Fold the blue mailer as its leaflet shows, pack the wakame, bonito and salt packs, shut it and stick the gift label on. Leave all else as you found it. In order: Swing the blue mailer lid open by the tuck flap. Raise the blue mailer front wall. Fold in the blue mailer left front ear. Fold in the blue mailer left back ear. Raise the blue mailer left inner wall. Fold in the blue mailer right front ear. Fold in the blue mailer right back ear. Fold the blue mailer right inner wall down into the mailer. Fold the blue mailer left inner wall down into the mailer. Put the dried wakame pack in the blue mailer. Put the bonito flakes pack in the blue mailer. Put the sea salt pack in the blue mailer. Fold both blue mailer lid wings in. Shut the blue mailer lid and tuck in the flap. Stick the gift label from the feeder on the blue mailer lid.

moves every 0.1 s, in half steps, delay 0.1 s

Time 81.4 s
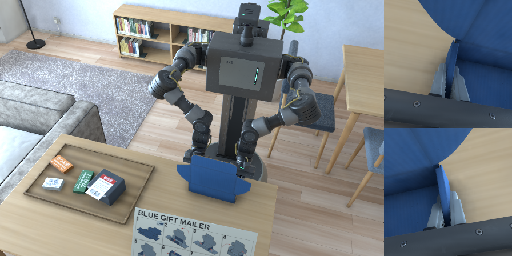C544 R501802472481579442405500531009e468708527 L551801456482578440405501530009e611707488

L501548499
L501546499
L501542496
hold
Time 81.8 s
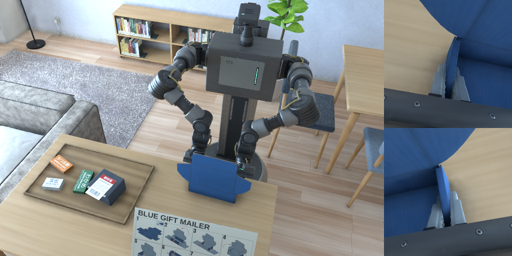C544 R501802472481579442405500531009e468708527 L551803456482580442405501530010e611709488

hold
hold
R500492497 L500508497
R501472501 L503482503
R508460517497498500500 L508466520494498503500
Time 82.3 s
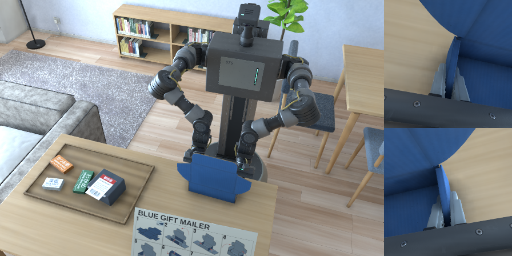C544 R501802472481579442405500531009e468708527 L551803456482580443405500530009e611708488

R518460541499496499500 L518462544494496500500
R520466553 L522468557
R520472550500496497500 L522472554499498499500
R522476546501496499500 L522478551499498499500e484468510
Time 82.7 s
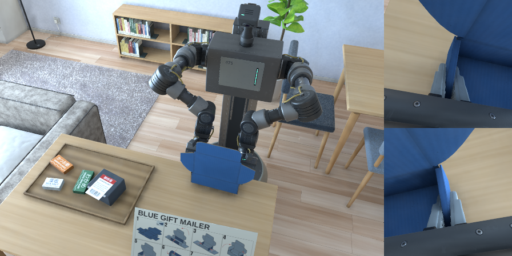C544 R504794480482578440404500529009e469701528 L554795465483579441404500528009e612703489

R520474544501496499500 L522478548499498499500e479466512
R514482531501496499500 L515484533499498499500
R505492514
hold
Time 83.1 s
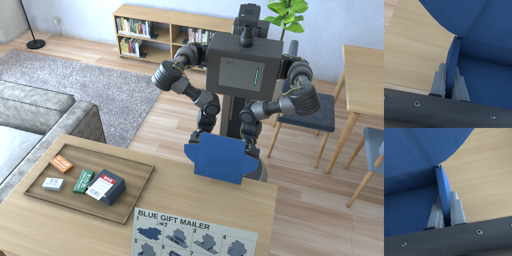C544 R507790487483578440404499527009e473696528 L558791474484579441404500526009e609697491

hold
hold
B500500496
B500500490
